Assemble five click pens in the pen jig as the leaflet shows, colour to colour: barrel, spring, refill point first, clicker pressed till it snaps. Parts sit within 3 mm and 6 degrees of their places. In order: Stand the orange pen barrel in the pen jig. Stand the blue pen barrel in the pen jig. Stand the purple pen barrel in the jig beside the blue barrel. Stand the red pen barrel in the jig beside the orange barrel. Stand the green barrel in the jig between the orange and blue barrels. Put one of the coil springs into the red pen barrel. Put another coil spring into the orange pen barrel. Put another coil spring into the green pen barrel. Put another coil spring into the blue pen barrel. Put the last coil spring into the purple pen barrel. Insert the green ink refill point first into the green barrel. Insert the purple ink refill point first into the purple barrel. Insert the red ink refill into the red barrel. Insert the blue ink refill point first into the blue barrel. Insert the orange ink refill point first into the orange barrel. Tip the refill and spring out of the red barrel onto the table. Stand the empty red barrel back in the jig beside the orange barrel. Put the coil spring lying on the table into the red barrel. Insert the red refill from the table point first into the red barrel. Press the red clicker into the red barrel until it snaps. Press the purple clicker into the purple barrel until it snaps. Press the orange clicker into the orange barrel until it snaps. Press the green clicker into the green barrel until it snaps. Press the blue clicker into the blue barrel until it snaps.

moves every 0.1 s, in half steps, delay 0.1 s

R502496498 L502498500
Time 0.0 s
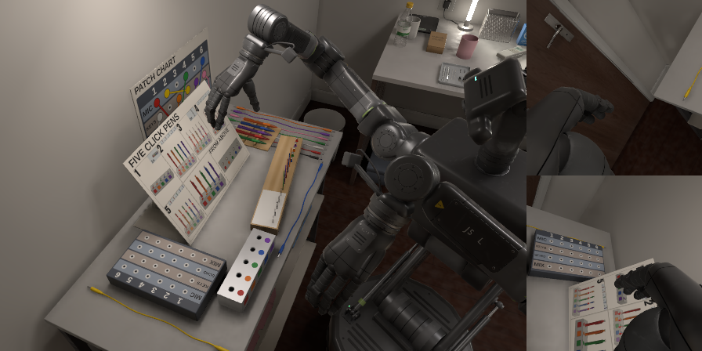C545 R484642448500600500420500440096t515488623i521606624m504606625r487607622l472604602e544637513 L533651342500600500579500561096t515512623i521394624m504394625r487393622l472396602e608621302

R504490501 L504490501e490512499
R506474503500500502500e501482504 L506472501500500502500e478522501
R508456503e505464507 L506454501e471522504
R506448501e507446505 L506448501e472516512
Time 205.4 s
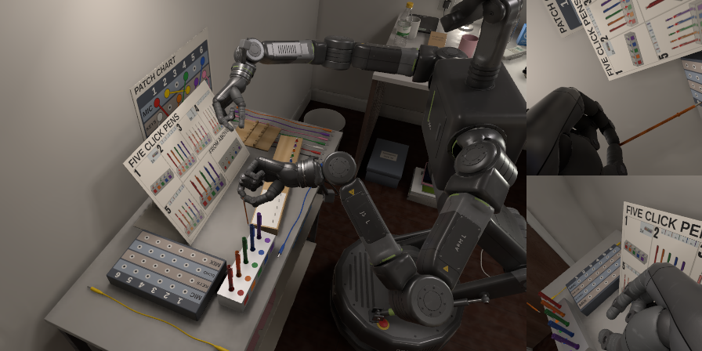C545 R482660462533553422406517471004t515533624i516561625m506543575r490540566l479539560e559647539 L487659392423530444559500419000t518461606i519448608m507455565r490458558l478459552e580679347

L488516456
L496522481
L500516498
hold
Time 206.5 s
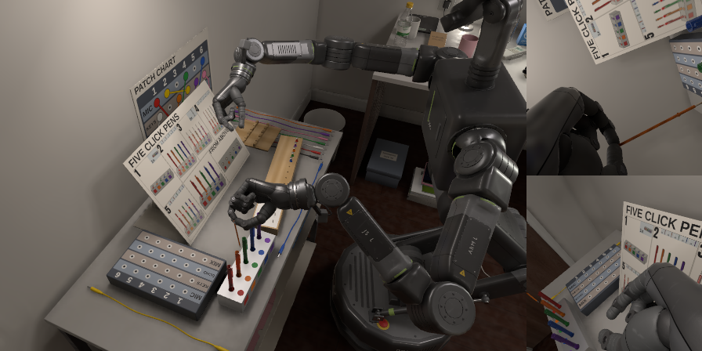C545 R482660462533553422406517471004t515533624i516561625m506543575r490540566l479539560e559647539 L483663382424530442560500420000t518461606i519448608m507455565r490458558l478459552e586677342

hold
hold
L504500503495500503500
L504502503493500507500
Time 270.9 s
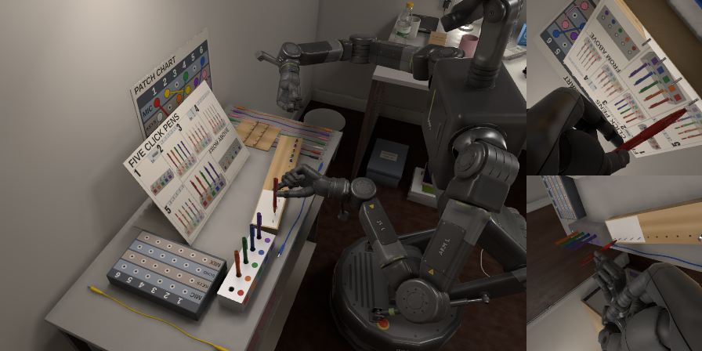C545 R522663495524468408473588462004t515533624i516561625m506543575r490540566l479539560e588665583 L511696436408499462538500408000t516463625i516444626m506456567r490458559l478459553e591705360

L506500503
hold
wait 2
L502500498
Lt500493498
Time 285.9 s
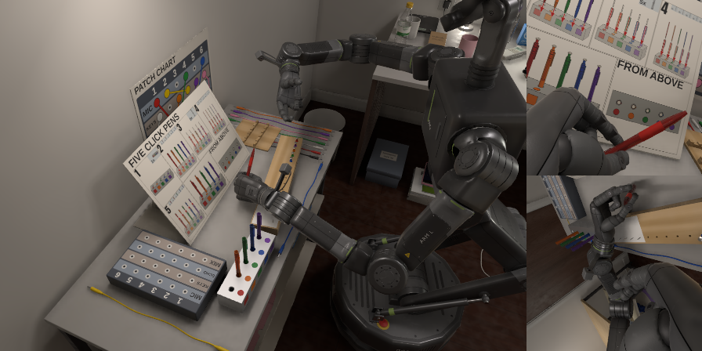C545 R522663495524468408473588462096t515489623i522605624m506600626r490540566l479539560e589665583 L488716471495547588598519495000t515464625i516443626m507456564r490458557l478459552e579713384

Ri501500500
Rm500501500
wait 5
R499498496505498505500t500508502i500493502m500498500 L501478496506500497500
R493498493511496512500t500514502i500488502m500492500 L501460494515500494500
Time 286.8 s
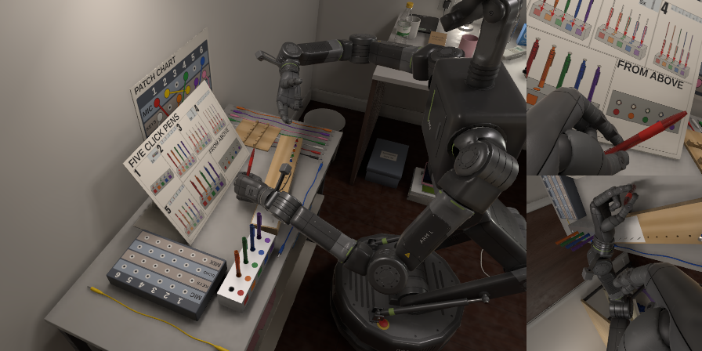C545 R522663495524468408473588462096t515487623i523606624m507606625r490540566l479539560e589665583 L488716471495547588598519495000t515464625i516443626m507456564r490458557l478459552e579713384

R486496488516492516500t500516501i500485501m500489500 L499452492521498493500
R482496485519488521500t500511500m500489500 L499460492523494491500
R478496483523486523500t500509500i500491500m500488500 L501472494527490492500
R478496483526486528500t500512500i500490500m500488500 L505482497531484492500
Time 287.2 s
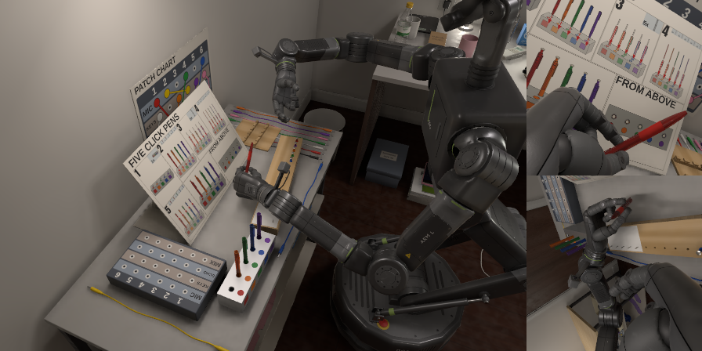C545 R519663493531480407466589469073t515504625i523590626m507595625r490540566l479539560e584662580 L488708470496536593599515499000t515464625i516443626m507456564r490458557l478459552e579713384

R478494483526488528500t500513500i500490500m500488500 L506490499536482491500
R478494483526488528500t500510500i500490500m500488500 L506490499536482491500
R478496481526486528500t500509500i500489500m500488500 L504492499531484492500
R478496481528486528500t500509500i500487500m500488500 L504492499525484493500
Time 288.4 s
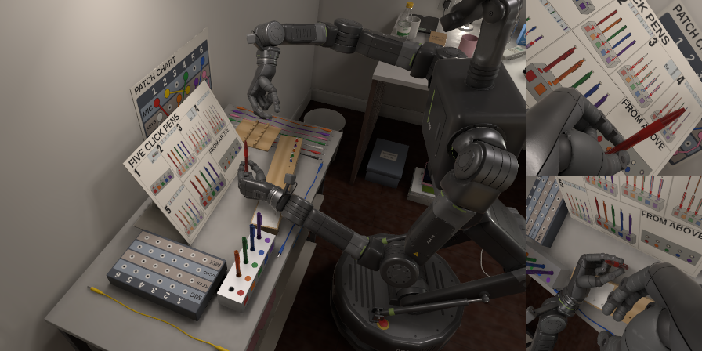C545 R506664484548548427426567496017t515531624i523562625m506563625r490540566l479539559e567642560 L488703470478500598598500522000t516464625i516443626m507456564r490458557l478459552e591723396

R481496479526486528500l500499500
R483498479526486528500
R483498479526486528500
R483496479526486528500
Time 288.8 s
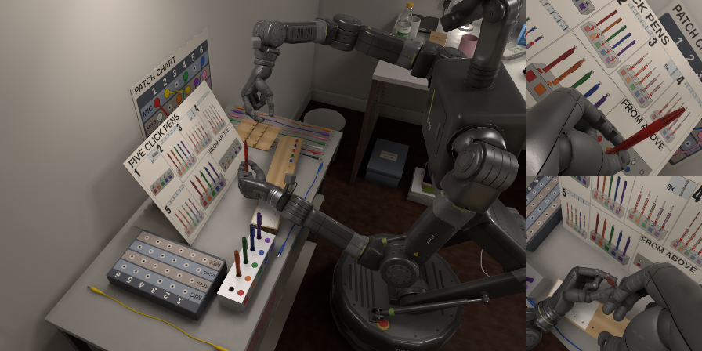C545 R501665480542572444414551500018t515530624i523563625m506563625r490540566l478539560e564637553 L488703470478500598598500522000t516464625i516443626m507456564r490458557l478459552e591723396

R483498479526486528500
R483498479526488528500
R483500479526488528500e494474469
R483498477526486530500e496470469
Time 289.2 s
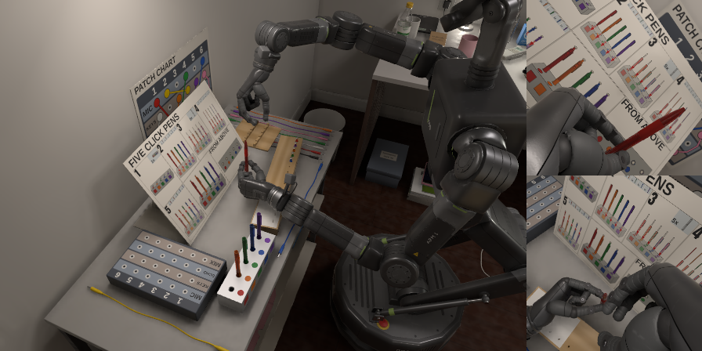C545 R497666477532587463406534499018t515530624i523563625m506563625r490540566l478539560e563632547 L488703470478500598598500522000t516464625i516443626m507456564r490458557l478459552e591723396

R485498478526486528500e498478471
R485498480526486528500e498480471
R485502480526486528500e496486471
R484502482526486528500
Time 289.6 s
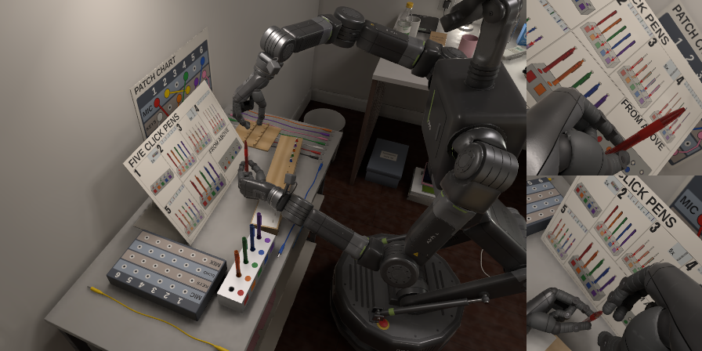C545 R493666474519596480402518495018t515530624i523563625m506563625r490540566l478539560e562627541 L488703469478500598598500522000t516464625i516443626m507456564r490458557l478459552e591723395

R488518484521488523500
R491530489516492518500
R497536494509496511500 Lt500493498i502509497
R500532498503498505500
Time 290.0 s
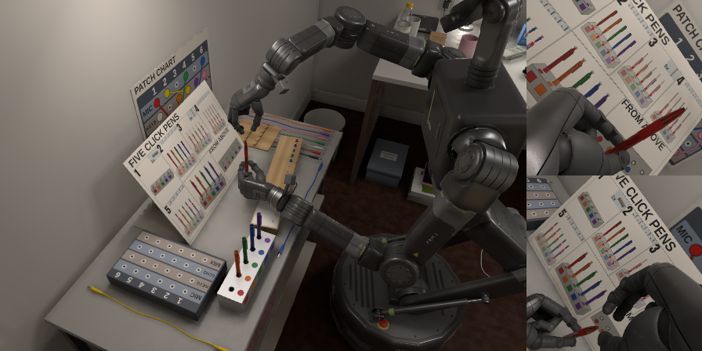C545 R489670471502600498401502487018t515530624i523563625m506563625r490540566l478539560e561626537 L488703469478500598598500522000t516464625i516443626m507456564r490458557l478459552e591723396

R502518500
R502506502
hold
hold
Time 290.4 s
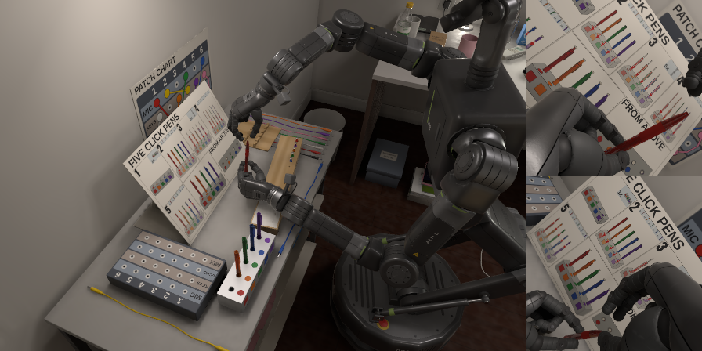C545 R488675470500600500401500486018t515530624i523563625m506563625r490540566l478539560e561628537 L488703469478500598598500522000t515464625i517444626m507456564r490458557l478459552e591723396

hold
hold
R502498502 L502498502
hold
hold
L502496502
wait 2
R503504505 L504498501503500496500
R503510505502500500500 L504498501503500490500
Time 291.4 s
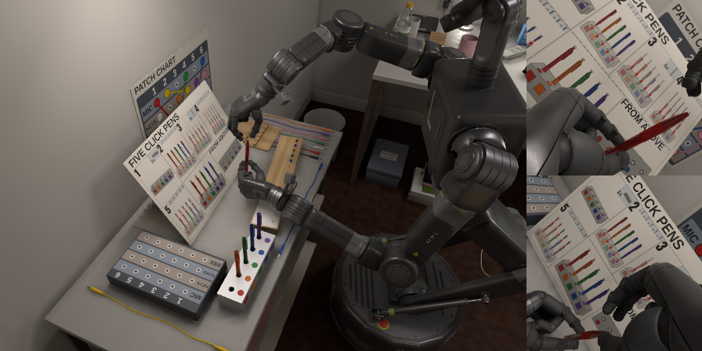C545 R488675470500600500401500487018t515530624i523563625m506563625r490540566l478539560e561628537 L488703470478500598598500522000t515464625i517444626m507456564r490458557l478459552e591723396

R501518504 L504498501504500488500e503500508
R502524502 L502498500503500490500
R502530502500500502500
R502534502 Lt502493498
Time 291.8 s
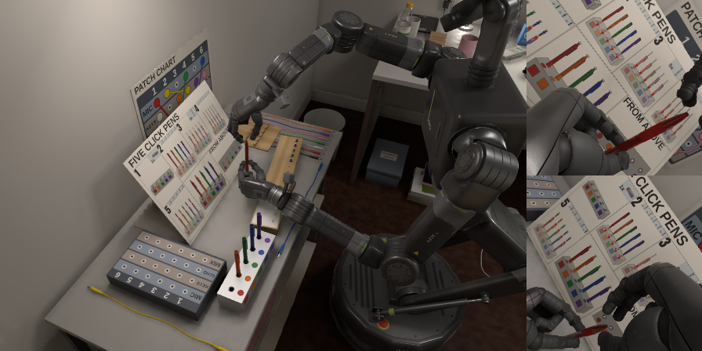C545 R488678471500600500401500487018t515530624i523563625m506563625r490540566l478539560e561630538 L488703470478499598597493522000t515464625i517444626m507456564r490458557l478459552e592723397

R502534502
R502536500e496512497
R504532501
R504526501
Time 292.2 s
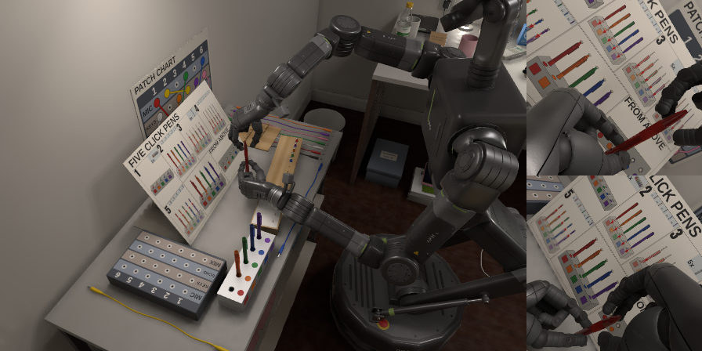C545 R488686471500600500401500487018t515530624i523563625m506563625r490540566l478539560e560633539 L488703470478499598597493521000t516464625i517444626m507456564r490458557l478459552e592723398

R502514500
hold
R502498500
hold
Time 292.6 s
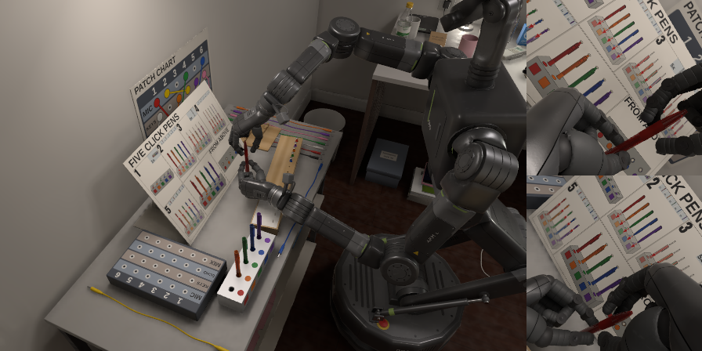C545 R488689471499600500401499487018t515530624i523563625m506563625r490540566l478539560e560634539 L488703470478499598597493521000t516464625i517444626m507456564r490458557l478459552e592723398

hold
R502498500t500503500i500496500m500496500
R502500500500500498500
Rt500503500i500496500m500496500
R502498500t500503500i500496500m500496500
Ri500496500m500496500
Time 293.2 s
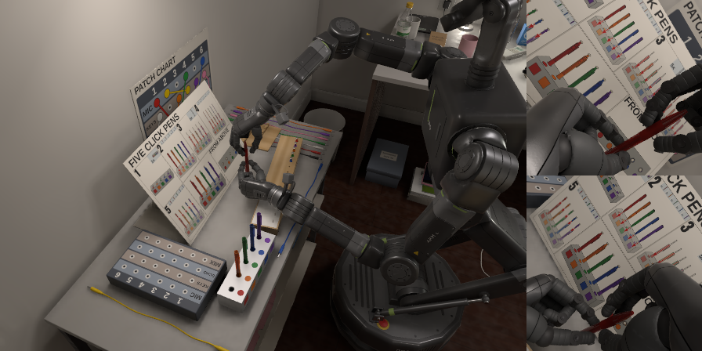C545 R488690471500600501401500487011t515533624i523559625m506559625r490540566l478539560e560635538 L488703470478499598597493521000t516464625i517444626m507456564r490458557l478459552e592723398

Rt500503500i500495500m500496500
Rt500503500i500495500m500496500
Rt500503500i500495500m500496500
Rt500502499i500499499m500499499
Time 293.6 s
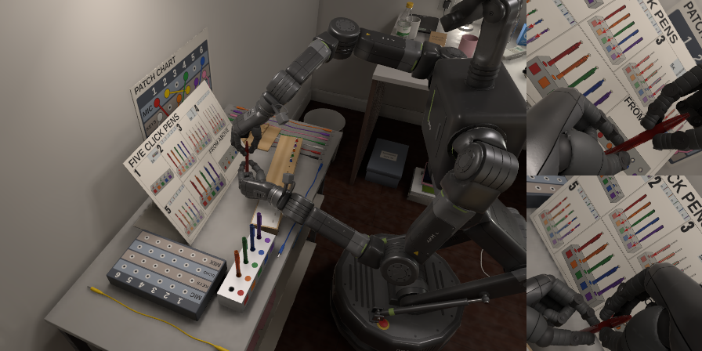C545 R488690471500600501401500487005t515535624i524555626m506556625r490540566l478539560e560635538 L488703470478499598597493521000t516465625i517444626m507456564r490458557l478459552e592723398

Rt501506498i499498499m499498499r500501498l501501498
Rt501507498r500500497
Rt501507498i499497499m500497499r500500497l501500497
Ri499496498r500500497l500500498 Li500507497
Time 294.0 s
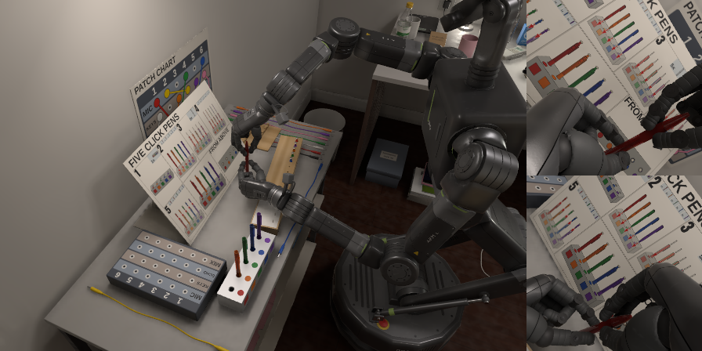C545 R488690471500600501401500487002t515537624i524554626m506555625r490540564l479540558e560635538 L488703470478499598597493521000t516465625i517444626m507456564r490458557l478459552e592723398

Ri499495498r500500497l500500498 Lt501496499i500504499
Rr500500497l500500498 Lt500499500i501500500
Ri499496499r500500497l501501498 Lt500501500i501499500
Lt500502500i500499500
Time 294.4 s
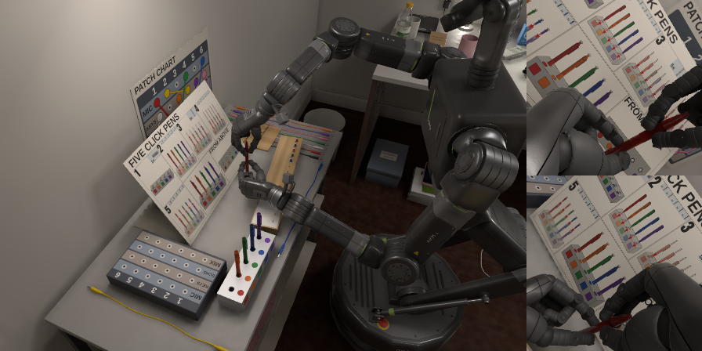C545 R488690471500600501401500487002t515537624i524553625m506554625r490540561l479539555e560635538 L488703470478499598597493521001t516465625i516443626m507456564r490458557l478459552e592723398

Rr500501498l500501498 Lt500502500i499498500
Lt500503500i499497500
Lt500506500i499493500m500501503r500502502l500501502
Rm499496498r500502499 Lt500504500m500501505r500501504l500501504
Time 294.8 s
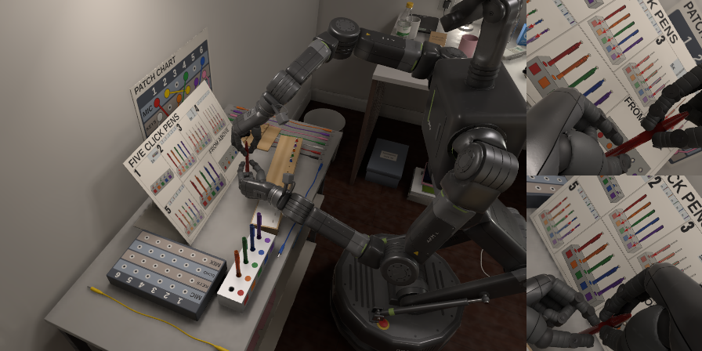C545 R488690471500600501401500487002t515537624i524553626m506554625r490541558l478541553e560635538 L488703470478499598597493521005t515468625i516441626m507456564r490458557l478459552e592723398

Lm500500504l500501503
Lt500500499m500500502r500500502
Lm500500502r500500502l501500502
hold
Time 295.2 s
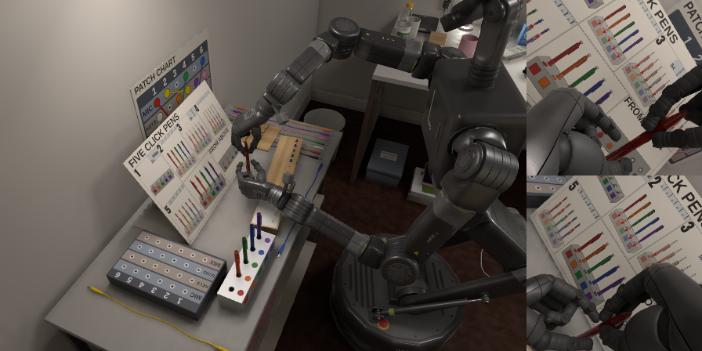C545 R488690471500600501401500487001t515537624i524553626m506554625r490542557l478541552e560635538 L488703470478499598597493521011t515472625i516435626m507457569r490459561l478460555e592723398

Lm500500502r500500502
Lm500500502r500500502l500500502
Lm499500502
Rt499505499m500498499 Lm499500502r500500502
L503496492m500500502l500501501
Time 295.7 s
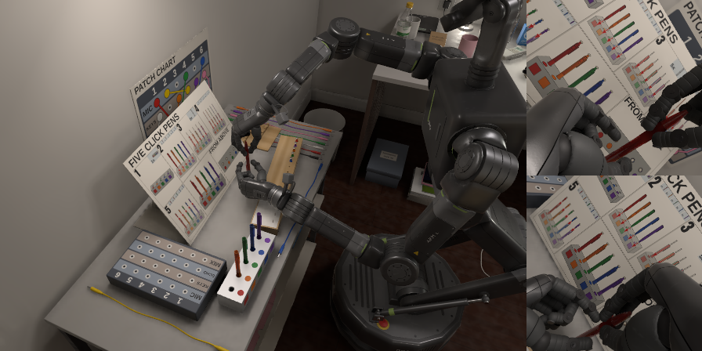C545 R488690471500600501401500487001t515537624i524553626m506554625r490542557l478541552e560635538 L488703470478499598597493521011t515472624i516435626m506457572r490459564l478460558e592723398

L507496481r500501501
L510498469498500500500r500501501
L511498467494500499500
L509496467488500498500
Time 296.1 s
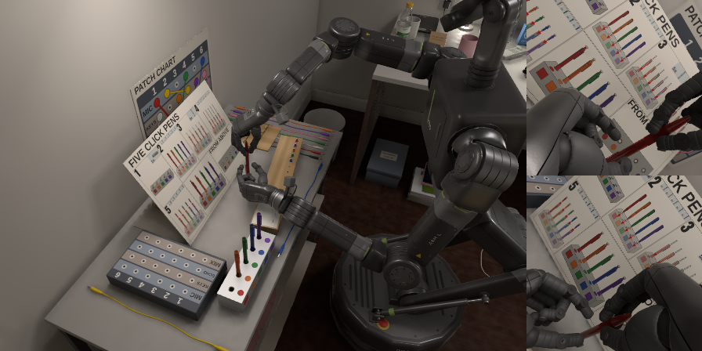C545 R488690471500600501401500487002t514537624i524553625m506554625r490542557l478541552e560635538 L489703465478500598597493522011t515472624i516435626m507457574r490460566l478461559e593723395

L508494473482500496500
L507496475476500495500
L507496475473500494500
L507496477475500494500
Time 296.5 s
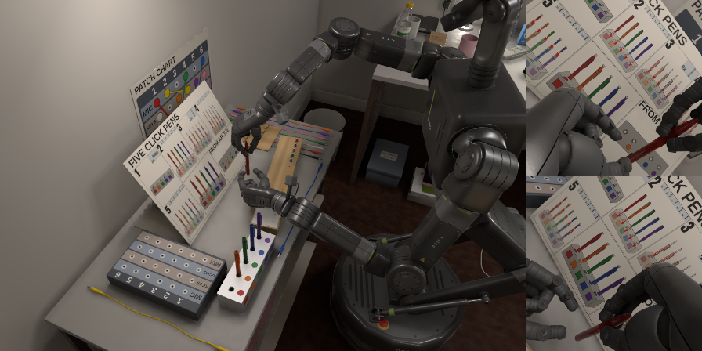C545 R488690471500600501401500487002t514537624i524553625m506554625r490542557l478541552e560635538 L490703460478513597597493523011t515472624i516435626m507457574r490460566l478461559e593723391

L506498483480500495500
L503496490
L503496496496500499500
L502496500498500500500
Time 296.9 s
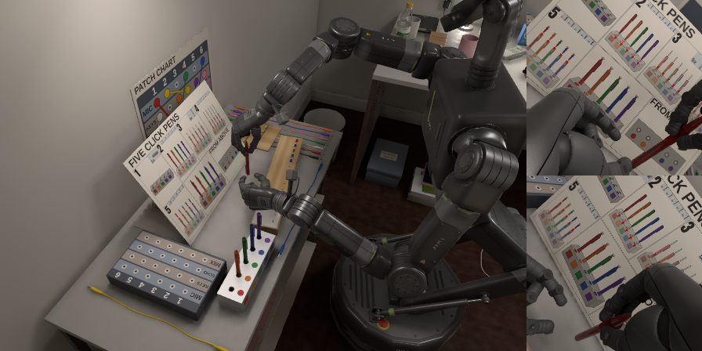C545 R488690471500600501401500487002t514537624i524553625m506554625r490542557l478541552e560635538 L491704456479524595597493524011t515472624i516435626m507457574r490460566l478461559e592721388

hold
hold
R502518500498500502500
R502540502497500504500
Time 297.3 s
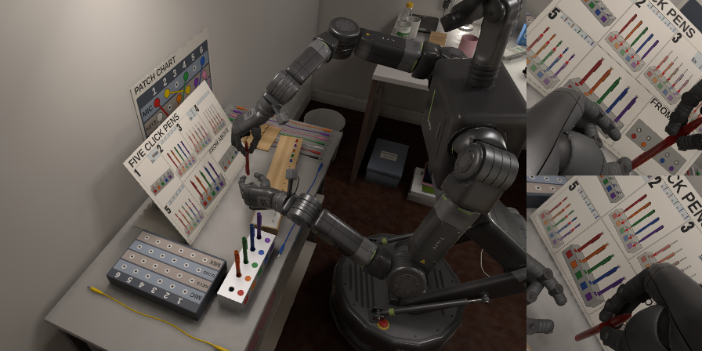C545 R488690471500600500401500487002t514537624i524553625m506554625r490542557l478541552e560635538 L491703456479525595597493524011t515472624i516435626m507457574r490460566l478461559e592721388

R502554502497500504500
R502550502495500503500
R504538501
R504524503
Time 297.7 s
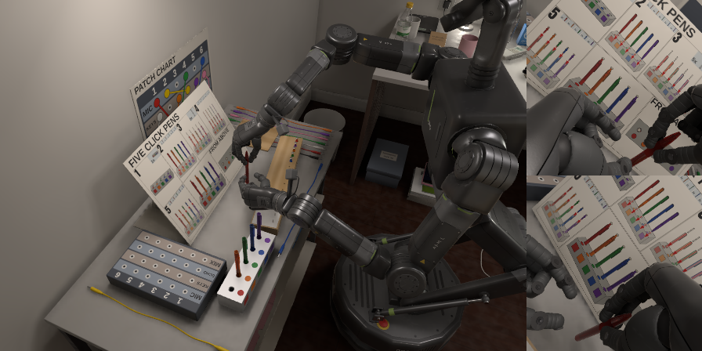C545 R488700471498600498401498487002t514537624i524553625m506554625r490542557l478541552e559640539 L491703456479525595597492524011t515472624i516435626m507457574r490460566l478461559e592721388

R502512502
R502510502
R502506500
R502502500t501506498i499496498
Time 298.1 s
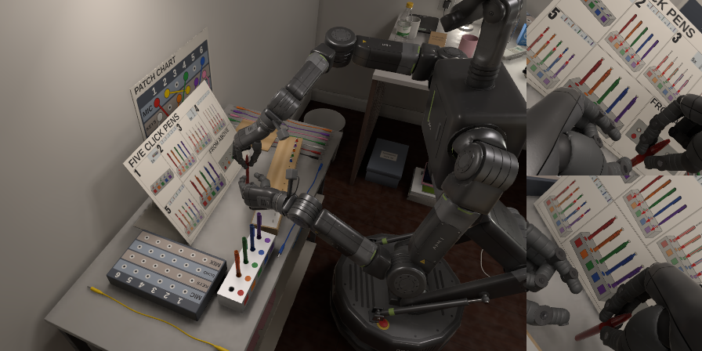C545 R488703471498600498401498487002t514537624i524553625m506554625r490542557l478541552e559643540 L491703456479525595597493524011t515472624i516435626m507457574r490460566l478461559e592721388

R502498500500500502500
hold
hold
hold
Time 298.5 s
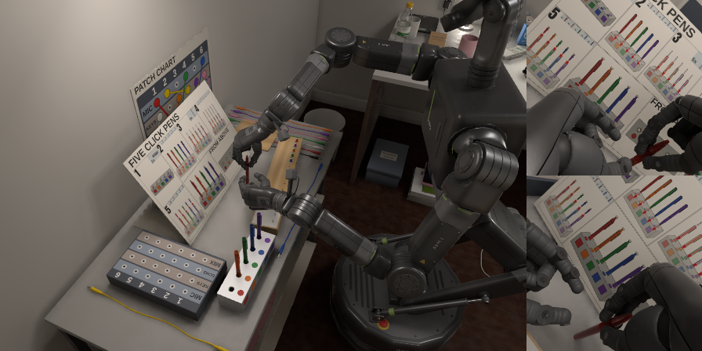C545 R488704471497600498401497487001t515537624i524553625m506554625r490542557l478541552e559643540 L491703456479525595597493524011t515472624i516435626m507457574r490460566l478461559e592721388

R500496500503500496500t500503499i500498499m500499499
R499496496505500495500t500500501i500499500m500499500
Rt500499500i500501500m500501500
Rt500499500i500502500m500502500 L502498500
hold
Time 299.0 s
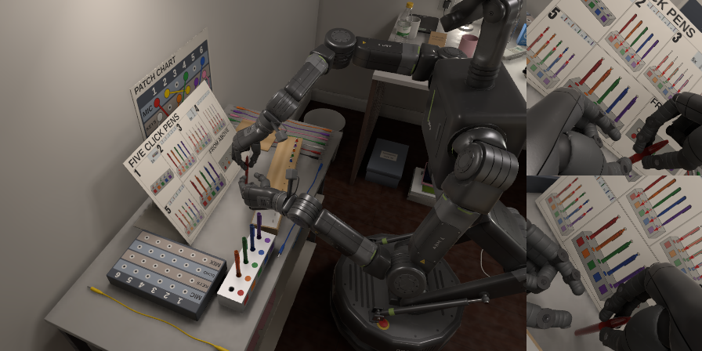C545 R488703470500600500401500486003t514536625i524553625m506554625r490542557l478541552e559643538 L491703456479525595597493524011t515472624i516435626m507457574r490460566l478461559e592721388

hold
hold
hold
hold
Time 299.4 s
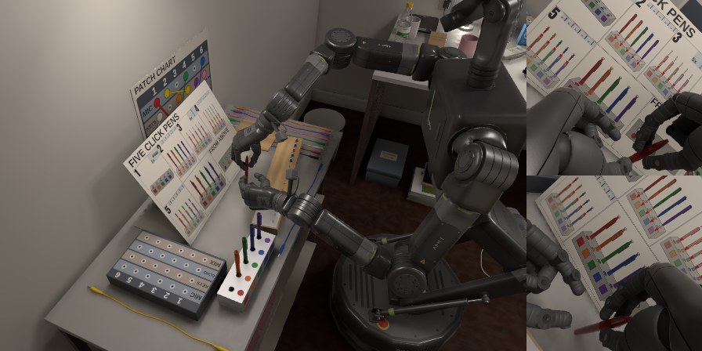C545 R488703470500600500401500487006t514535624i524555625m506556625r490542557l478541552e559643538 L491703456479525595597493524011t515472624i516435626m507457574r490460566l478461559e592721388

hold
R498498500
R494500497
R494502497e498496488
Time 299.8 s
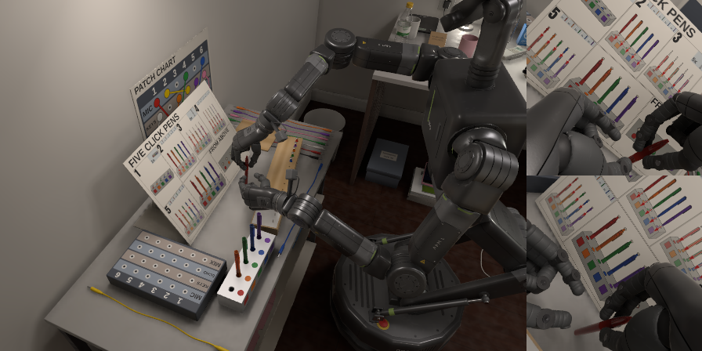C545 R488703470500600500401500487006t514535624i524555625m506556625r490542557l478541552e559643537 L491703456479525595597493524011t515472624i516435626m507457574r490460566l478461559e592721388

R498504500e499498494
R502510500
R504520501
R502522502
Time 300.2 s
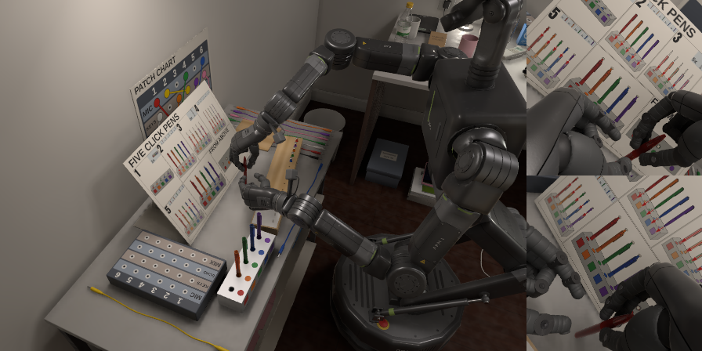C545 R487705470500600500401500487006t514535624i524555625m506556625r490542557l478541552e558643536 L491704456479525595597492524011t515472624i516435626m507457574r490460566l478461559e592721388

R502522502
R502522500
R502522500
hold
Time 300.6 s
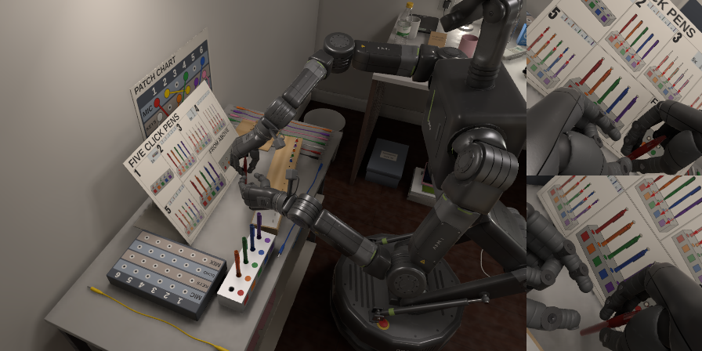C545 R487710470500600500401500487006t514535624i524555625m506556625r490542557l478541552e558646536 L491703456479525595597493524011t515472624i516435626m507457574r490460566l478461559e592721388

hold
R502498502
hold
hold
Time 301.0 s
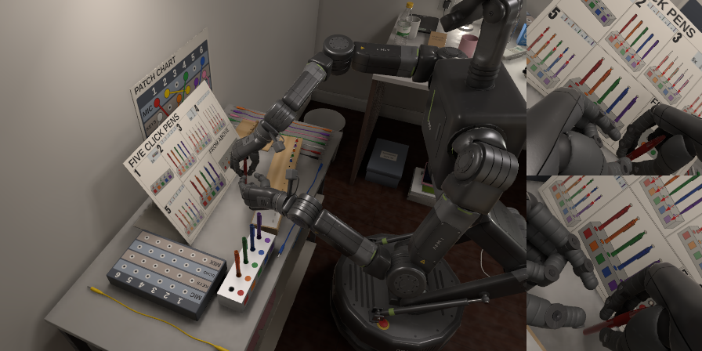C545 R487712470500600500401500487006t514535624i524555625m506556625r490542557l478541552e558647536 L491703456479525595597493524011t515472624i516435626m507457574r490460566l478461559e592721388

R504498501500502500500t501502500m501500500r500498505l500499504
Rt501505500i500496500m501496500r500498509l500498507
hold
Rt500501500i499500500m499500500
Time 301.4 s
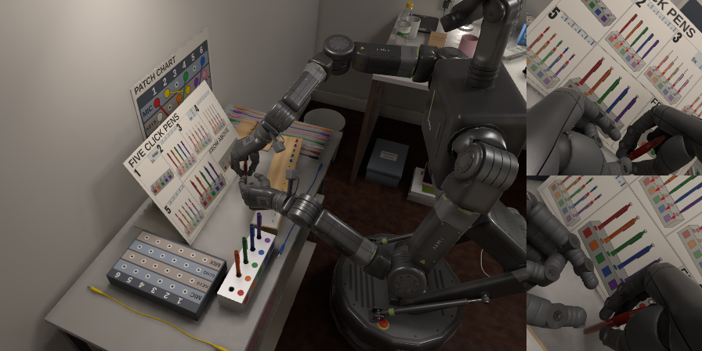C545 R487712470500600500401500487003t515536625i524554626m507555625r490540564l478539558e558647536 L491703456479525595597493524011t515472624i516435626m507457574r490460566l478461559e592721388

Rt501506498i499499499m499499499r499500500l501500500
Rt501509497i499498499m500498498r500500497l501501497
Rt501507497
Rt500507498i499495498m500496498r500500497
